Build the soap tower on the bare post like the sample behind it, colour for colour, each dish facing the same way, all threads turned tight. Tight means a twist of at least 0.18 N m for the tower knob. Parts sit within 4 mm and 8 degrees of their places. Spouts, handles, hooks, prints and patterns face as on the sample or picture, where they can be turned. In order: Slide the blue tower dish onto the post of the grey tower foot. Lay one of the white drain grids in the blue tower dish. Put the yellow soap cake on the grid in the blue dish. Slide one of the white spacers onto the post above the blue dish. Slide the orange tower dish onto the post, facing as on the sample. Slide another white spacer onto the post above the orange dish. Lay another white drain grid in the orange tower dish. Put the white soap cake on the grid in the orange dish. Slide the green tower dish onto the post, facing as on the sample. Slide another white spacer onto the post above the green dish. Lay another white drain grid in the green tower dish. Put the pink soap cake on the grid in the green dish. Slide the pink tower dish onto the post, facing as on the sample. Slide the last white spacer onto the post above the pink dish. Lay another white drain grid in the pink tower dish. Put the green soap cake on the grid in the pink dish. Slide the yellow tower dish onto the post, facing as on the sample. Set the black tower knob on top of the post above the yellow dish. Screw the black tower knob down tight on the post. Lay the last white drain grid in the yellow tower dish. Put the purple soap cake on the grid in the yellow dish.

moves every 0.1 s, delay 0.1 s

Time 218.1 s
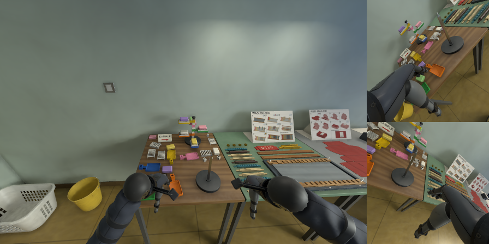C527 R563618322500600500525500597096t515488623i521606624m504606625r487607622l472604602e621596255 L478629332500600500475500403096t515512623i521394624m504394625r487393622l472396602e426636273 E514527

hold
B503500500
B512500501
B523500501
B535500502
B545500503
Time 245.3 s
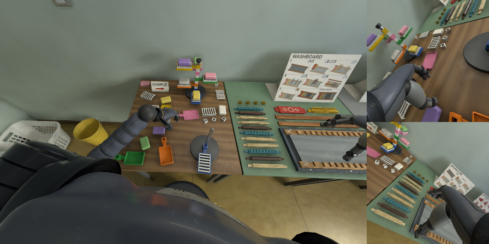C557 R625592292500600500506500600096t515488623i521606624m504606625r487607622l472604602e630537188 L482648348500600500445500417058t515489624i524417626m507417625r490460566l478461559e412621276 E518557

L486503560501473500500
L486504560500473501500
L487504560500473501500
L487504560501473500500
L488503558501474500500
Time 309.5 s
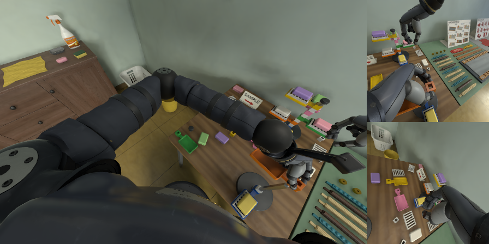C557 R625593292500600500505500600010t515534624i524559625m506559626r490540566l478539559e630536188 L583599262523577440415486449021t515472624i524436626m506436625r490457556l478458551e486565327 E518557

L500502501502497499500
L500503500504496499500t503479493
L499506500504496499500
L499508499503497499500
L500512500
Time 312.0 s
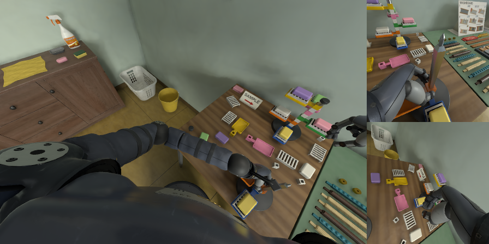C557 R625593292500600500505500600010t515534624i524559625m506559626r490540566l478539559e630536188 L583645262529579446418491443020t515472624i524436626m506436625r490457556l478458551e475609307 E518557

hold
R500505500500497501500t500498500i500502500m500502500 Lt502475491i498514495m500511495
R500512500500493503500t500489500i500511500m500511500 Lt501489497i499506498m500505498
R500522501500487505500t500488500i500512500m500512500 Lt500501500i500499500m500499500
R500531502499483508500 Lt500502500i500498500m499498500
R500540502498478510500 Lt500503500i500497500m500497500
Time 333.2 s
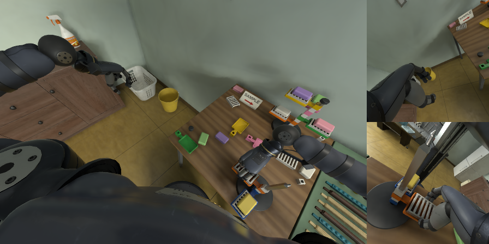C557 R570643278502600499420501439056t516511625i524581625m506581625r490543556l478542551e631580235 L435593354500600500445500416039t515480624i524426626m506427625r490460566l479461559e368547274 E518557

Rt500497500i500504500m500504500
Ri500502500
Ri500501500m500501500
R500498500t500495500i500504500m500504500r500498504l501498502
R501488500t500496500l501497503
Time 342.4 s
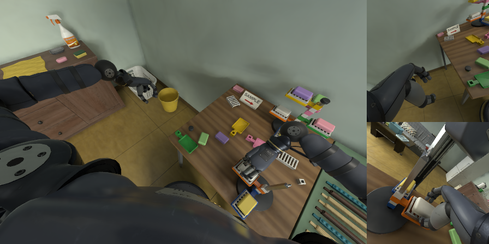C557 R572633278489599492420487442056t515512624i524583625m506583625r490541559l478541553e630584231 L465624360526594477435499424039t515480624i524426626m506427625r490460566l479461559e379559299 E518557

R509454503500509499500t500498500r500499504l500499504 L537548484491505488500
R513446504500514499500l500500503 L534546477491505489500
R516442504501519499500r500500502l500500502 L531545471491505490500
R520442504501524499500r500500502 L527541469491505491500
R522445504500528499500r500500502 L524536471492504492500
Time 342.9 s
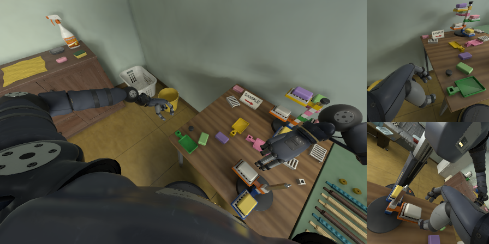C557 R580604281490599497405489472058t515510624i524583625m506583625r490540564l478540558e636570222 L483648346539582458428499431039t515480624i524426626m506427625r490460566l479461559e388573307 E518557

R524456505500530499500r500500502l501500501 L518527478494503494500
R524469506500530499500r500500502 L511517486497502496500
R525482506500531498500 L505508493
R525491506500531498500l500499501
R525497506500530498500 L500500500500500500500
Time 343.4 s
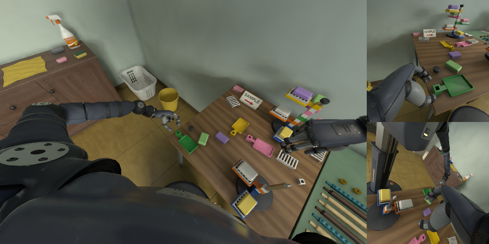C557 R592592284492600502403492522058t515510624i524583625m506583625r490540566l479539559e636554205 L487654341542578454426500432039t515480624i524426626m506427625r490460566l479461559e391581306 E518557

R525499506500530498500
R525500507500531498500
R524500507499531499500
R524500506499530499500
R524500506499530498500e493486484
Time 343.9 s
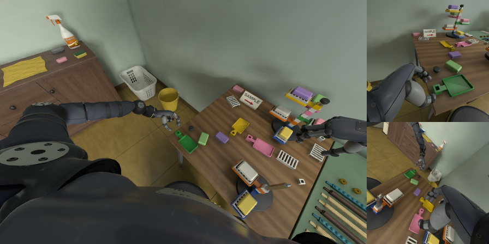C557 R605592287496600503430495571058t515510624i524583625m506583625r490540566l478539560e633542192 L487654341542578454426500432039t515480624i524426626m506427625r490460566l479461559e391581306 E518557

R525500506499530498500
R524499507499531499500
R524500507499531499500
R524500507499530499500
R521500506499526500500
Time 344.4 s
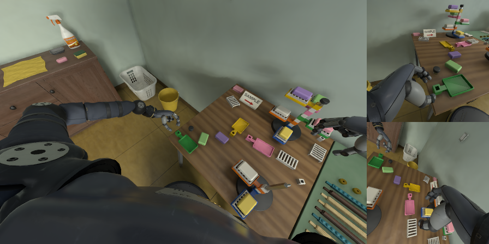C557 R619592291500600502479498598058t515510624i524583625m506583625r490540566l478539560e630537188 L487654341542578454426500432039t515480624i524426626m506427625r490460566l479461559e391581306 E518557

R518501505499522500500
R513501503499516500500
R507502502499510500500
R503501501500505500500
hold
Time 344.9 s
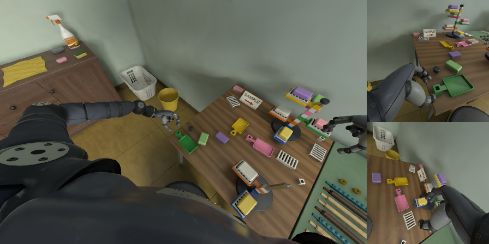C557 R625592292500600500505500600058t515510624i524583625m506583625r490540566l478539560e630537189 L487654341542578454426500432039t515480624i524426626m506427625r490460566l479461559e391581306 E518557

hold
hold
L503505496
L506511492
L509515490499500500500
L509515491
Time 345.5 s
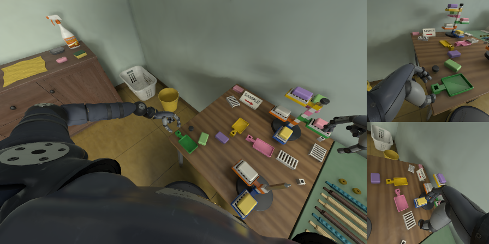C557 R625592292500600501505499600058t515510624i524583625m506583625r490540566l478539560e630537189 L489658338542578454426500432039t515480624i524426626m506427625r490460566l479461559e393583307 E518557

L507513492
L505511493
L503506496
hold
hold
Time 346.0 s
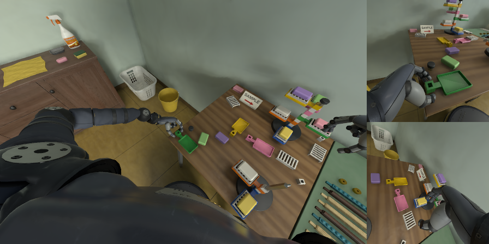C557 R625592292500600501505499600058t515510624i524583625m506583625r490540566l478539560e630536189 L492663335542578453426500432039t515480624i524426626m506427625r490460566l479461559e394586306 E518557

Lt500496500i500506499m500504500
Lt500488500i500514499m500512500
Li500513500m500512500
Lt500490500i500505500m500505500
Lt501495499i499503499m500502499
Lt502484495i498508497m499507497r500500498l500500498
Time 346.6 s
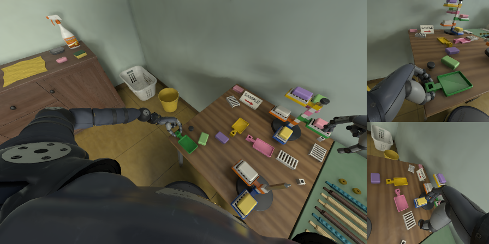C557 R625592292500600501505499600058t515510624i524583625m506583625r490540566l478539560e630536189 L492662335542578453426500432023t515473625i524435626m507435626r490460566l479461559e394586307 E518557

Lt503474490i498514495m499513494r500500497
Lt503471488i498516494m499514493l501500497
Lt503470488i498517494m499515493r500500497
Lt503471489r500500497l501499497
Lm500515494
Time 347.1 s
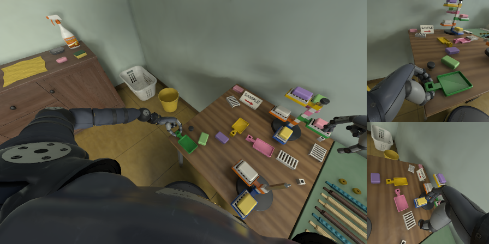C557 R625592292500600501505499600058t515510624i524583625m506583625r490540566l478539560e630537188 L492662335542578453426500432020t514471624i524437625m505436625r490460562l479461556e394586306 E518557

Lr500500497l500500498
Ll500500498
L500498500r500499497l500500498
L500489500e497490504
L501477500
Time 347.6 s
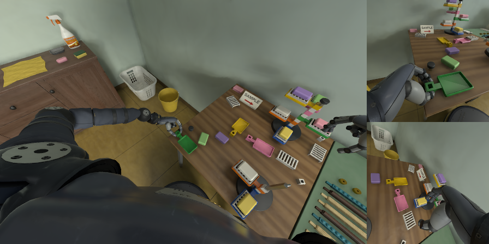C557 R625592292500600501505499600058t515510624i524583625m506583625r490540566l478539560e630537188 L492662335542578453426500432020t514472624i524437625m507436625r490459558l479460553e394584307 E518557

L508465498t504470489r499499499l500499499
L517457494
L529454491500501500500
L539454487r500499499l500499499
L545455485499501500500
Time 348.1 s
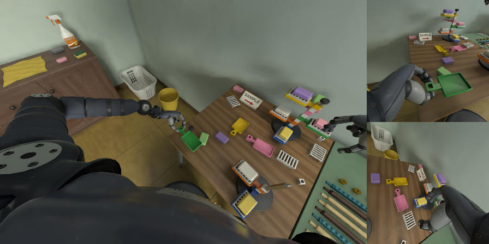C557 R625592292500600501505499600058t515510624i524583625m506583625r490540566l478539560e631537189 L501641333542578454426500433020t514472624i524437625m507436625r490458557l478459552e395572314 E518557

L546455485499501500500e523485524
L546456485e526489523
L545455486500501499500e529491522
L545456485
L545457483499501500500t505470489r500499500
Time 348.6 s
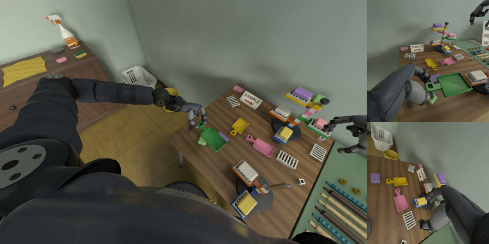C557 R625592292500600501505499600058t515510624i524583625m506583625r490540566l478539560e630537189 L525617325541578453424500435020t514472624i524437625m507436625r490458556l478458551e410566326 E518557

L546459479499501500500
L546462474
L545467468500501499500
L544472463e553494513
L542479457500501500500
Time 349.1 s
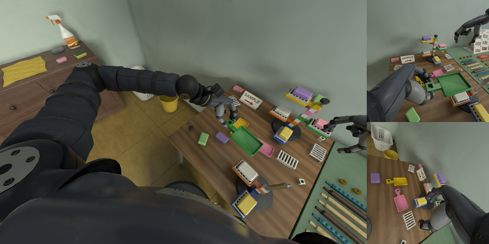C557 R625592292500600500505500600058t515510624i524583625m506583625r490540566l478539560e630537188 L552596308540578451423500436020t515472624i524437625m507437625r490457556l478458551e435564336 E518557

L540484453500501500500
L537491449500501500500
L535495446500502499500e560505494
L533498444
L532500445500501500500
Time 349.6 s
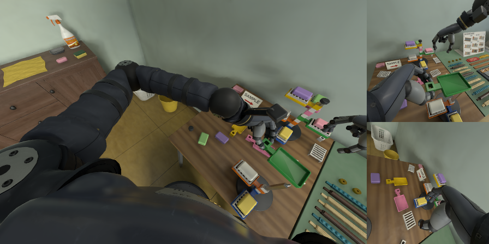C557 R625592292500600500505500600058t515510624i524583625m506583625r490540566l478539560e630537188 L570592284539578451421500438020t515472624i524437625m507437625r490457556l478458551e466566334 E518557

L529504448500501500500
R500500500 L525509455e545508480
L516515471
L507517487
L501512497499501500500
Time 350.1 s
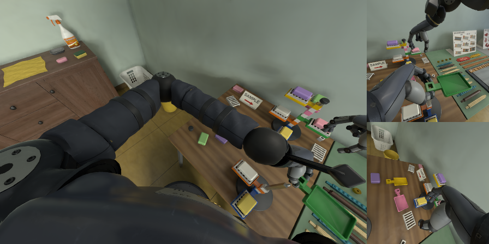C557 R625593293500600501505499600058t515510624i524583625m506583625r490540566l478539560e630537189 L583597262538578450421500439020t515472624i524437625m507437625r490457556l478458551e486571326 E518557

hold
L499501501
hold
Lt505470488
L500502500498499499500
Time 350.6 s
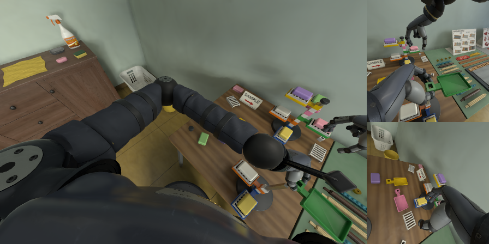C557 R625592292500600501505499600058t515510624i524583625m506583625r490540566l478539560e630537189 L583599261538578450420500440020t515472624i524437625m507437625r490457556l478458551e486572326 E518557

L500505501496499499500
L500509501496499499500
L500512501
L500515500499500500500
L500518500e495518495
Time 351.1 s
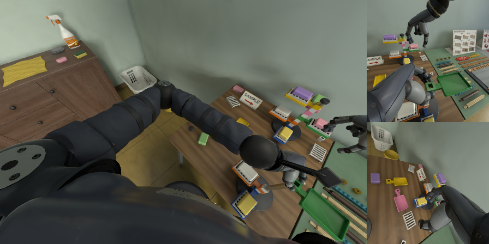C557 R625592292500600501505499600058t515510624i524583625m506583625r490540566l478539560e630537189 L583604261539575446421498439020t515472624i525437625m507437625r490457556l478458551e484577325 E518557

L499527500e491534489
L499536500e487545483
L499542500e484547479
L500544500e484543478
L500538500e486535479
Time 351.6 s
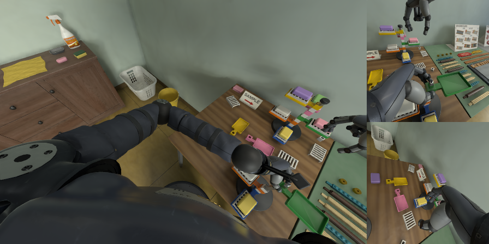C557 R625592292500600501505499600058t515510624i524583625m506583625r490540566l478539560e630537188 L583621261539575446421497439020t516472624i525437625m507437625r490457556l478458551e477598316 E518557

L499530500e488527482
L499520500e492517488
L499514500
L499507500
hold
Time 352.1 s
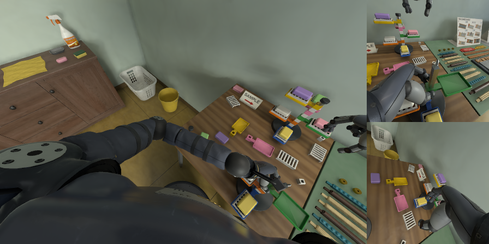C557 R625592292500600501505499600058t515510624i524583625m506583625r490540566l478539560e630537189 L583633261539575446421498439020t516472624i525437625m507437625r490457556l478458551e473606310 E518557

hold
Lt502484496i498508498m499507498
Lt499500500i500501500m500501500
Lt500502500i500499500m500499500
Lt500502500i500497500m500498500
Lt500503500i500496500m500497500
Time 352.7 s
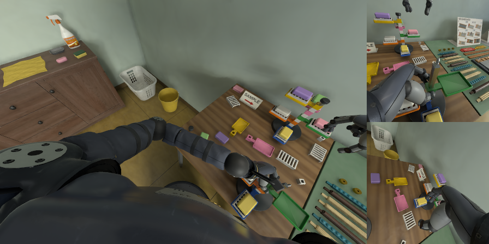C557 R625592292500600501505499600058t515510624i524583625m506583625r490540566l478539560e630537188 L583633261539575446421498439025t516474624i525435626m507434626r490457556l478458551e473606310 E518557

Lt500503500i500496500m500496500r500501502l500501501
Lt500502500r500500504l501503503
Li499499500m499498500r500501504l501502505
L498494503t500503500i499496500m499496500r500503504
L494486509r500503504l500500502
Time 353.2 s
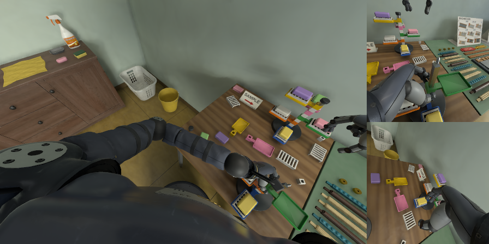C557 R625592292500600501505499600058t515510624i524583625m506583625r490540566l478539560e630537189 L583633261539575446421497439031t515477625i524431626m507430626r490458560l479461555e473606311 E518557

L491474513r500501505l500499503
L489461515e496479520
L491448511r500500502l500500503e502473521
L495440506r500500501e510470518
L499440501e516469515
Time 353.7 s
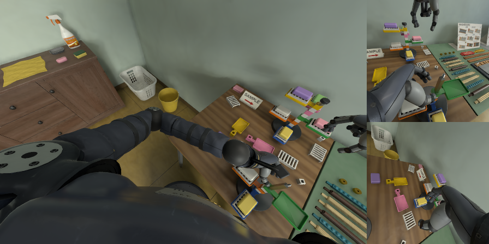C557 R625592292500600501505499600058t515510624i524583625m506583625r490540566l478539560e631537188 L578610268539575446421498439037t515479624i524427626m506427626r490460566l478461559e473595320 E518557

L499446501
L498459502
L497476504
L497490504
L498497503
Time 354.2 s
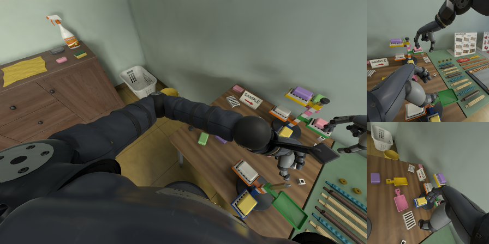C557 R625592292500600501505499600058t515510624i524583625m506583625r490540566l478539560e630537189 L577592269539575446421498439037t515479624i524427626m506427626r490460566l478461559e477585324 E518557

hold
hold
hold
B502500497
B506500487
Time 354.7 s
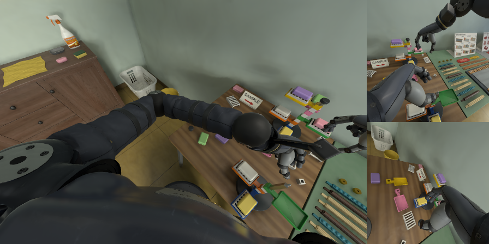C557 R625592293500600501505499600058t515510624i524583625m506583625r490540566l478539560e631537189 L577592270539575446421498439037t515479624i524427626m506427626r490460566l478461559e477585324 E518557

B513500471
R501501500 L501500500 B520499456
B526499444
R502501500 L502501500 B530498436
B533498430
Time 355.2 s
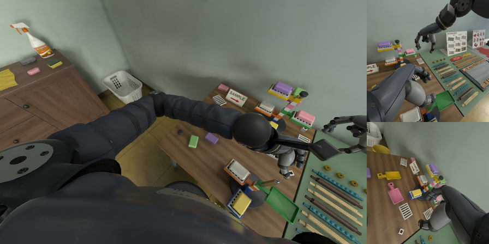C557 R625592292500600500505500600058t515510624i524583625m506583625r490540566l478539560e630536188 L577592269539575446421498439037t515479624i524427626m506427626r490460566l478461559e477585324 E518557

R501500499 B535498427
B535498428
B533498430
B530498436
B525499446
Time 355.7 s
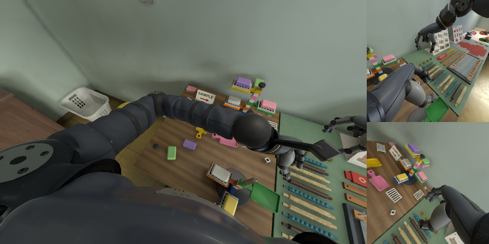C557 R625593292500600500505500600058t515510624i524583625m506583625r490540566l478539560e630536188 L577592269539575446421497439037t515479624i524427626m506427626r490460566l478461559e477585324 E518557

R499499499 B520499459
B513499472
R498499500 L498499500 B506500487
R497499501
hold
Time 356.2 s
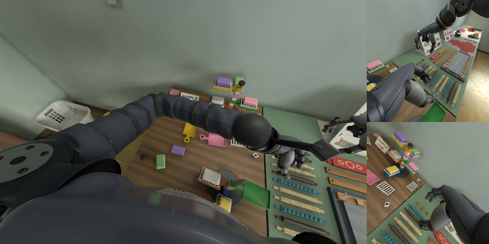C557 R625592292500600501505499600058t515510624i524583625m506583625r490540566l478539560e630536188 L577592269539575446421497439037t515479624i524427626m506427626r490460566l478461559e477585324 E518557

hold
R500500500
hold
hold
hold
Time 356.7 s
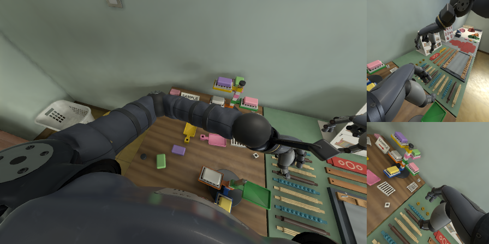C557 R625592292500600501505500600058t515510624i524583625m506583625r490540566l478539560e630537188 L577592269539575446421497439037t515479624i524427626m506427626r490460566l478461559e477585324 E518557

hold
R500503500e500503500 L500503500e500503500
R500510500e500510500 L500510500e500510500
R500518500e500517500 L500518500e500518500
R500524500e500522500 L500524500e499523499
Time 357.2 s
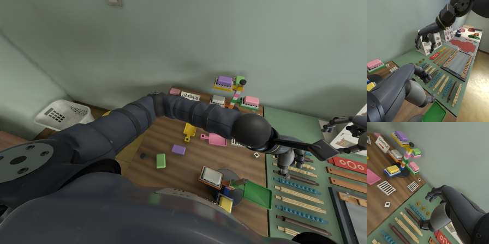C557 R625593292500600500505500600058t515510624i524583625m506583625r490540566l478539560e630535189 L577593269539575446421498439037t515479624i524427626m506427626r490460566l478461559e477584324 E518557

R500525500e500521501 L500525500e498524499
R499522500e500520501 L500522500e499521500
R499520500e500520500 L499520500e500520500
R500520500e500521500 L499520500e500521500
R500521500e500521500 L500521500e500521500
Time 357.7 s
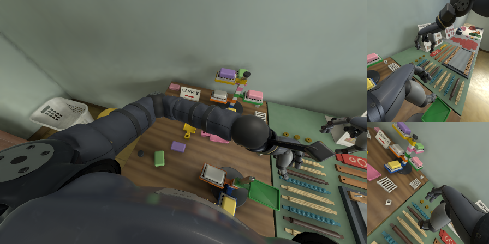C557 R625594292500600501505499600058t515510624i524583625m506583625r490540566l478539560e631535189 L577594269539575446421497439037t515479624i524427626m506427626r490460566l478461559e477585324 E518557

R500519500e500521500 L500519500e501520500
R500513500e500520499 L500513500e502516501
R500505500 Le502508501
hold
hold
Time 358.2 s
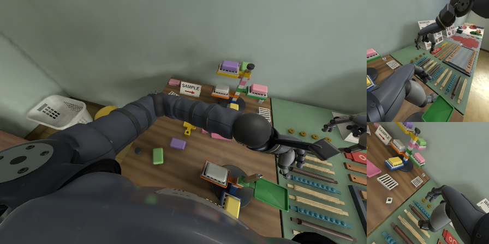C557 R625592292500600501505499600058t515510624i524583625m506583625r490540566l478539560e630537188 L577592269539575446421498439037t515479624i524427626m506427626r490460566l478461559e477585324 E518557

hold
hold
R496504508500501501500t500506500i500495500m500495500 L493499508501499501500
R492508517500503503500t500512500i500488500m500488500 L483497516502499502500
R487514529500505505500t500506500i500497500m500498500 L472495527504498503500
R482518540501507507500t500501500i500498500m500499500 L463493536505497504500
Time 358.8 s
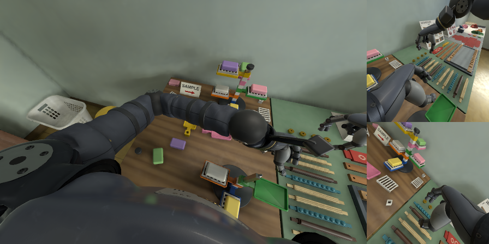C557 R622595297497600501508500600042t515518624i524575625m506575625r490540566l478539560e634545196 L572591274538577448422497438037t515479624i524427626m506427626r490460566l478461559e470584328 E518557

R479522548501508508500t500503500i500496500m500496500 L458492541505497504500e453482518
R479524551501508509500t500503500i500495500m500496500 L456491543506497505500
R482524553502509509500t500504500i500496500m500495500 L455491543506497505500
R487525553503509509500t500506499i500497499 L455491543506497505500
R493526554503509509500t501514497i499493499m500494498r500500497l501501498 L455492543506497506500
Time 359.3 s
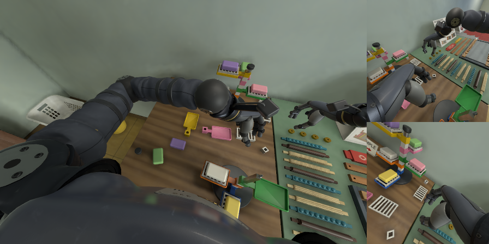C557 R612607323481598504523500597035t515521624i524572625m506572625r490540566l478539560e635573222 L549587296535584459426498433038t515479624i524427626m506427626r490460566l478461559e444574334 E518557

R500526555503510509500t500502500i500499500m500499500r500500501l501500500 L455492543506496506500
R508526554504510509500t499496501i500502501m500501501r500500501 L454491541505496505500
R514526553504509509500l500500501 L453491540505497505500
R520525552504509508500 L451491537506497506500
R524524551505509507500 L449492534506497506500e450482481
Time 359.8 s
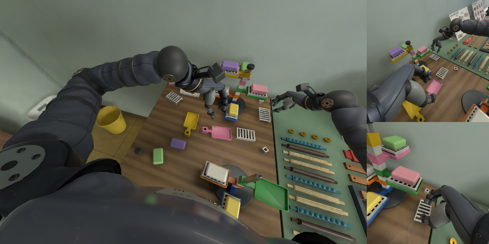C557 R615622356464592515540501592033t515523624i524571626m506571625r490540566l479539560e625587246 L522582321528592472431499427038t515479624i524427626m506427626r490460566l478461559e416566330 E518557

R525522546505509507500 L447492531506497506500
R523520541505508506500 L445491528505496506500
R518514530504506504500 L444491525505496506500
R513509519502504502500 L443492523505497506500
R508504509 L442492520505497506500
